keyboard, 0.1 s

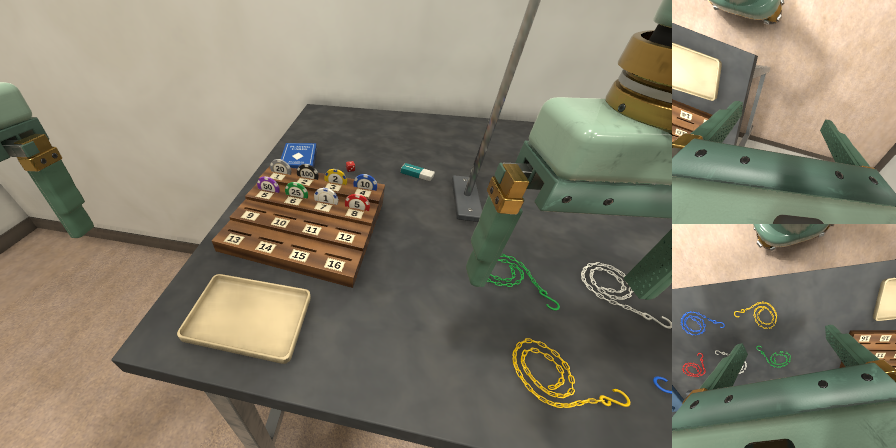R 170 180 148, 0 100 0, -100 0 10, 110. L -309 194 227, -1 100 -8, -100 0 9, 110. Camera 325, 0 66 75, 100 0 0

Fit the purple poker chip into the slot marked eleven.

-
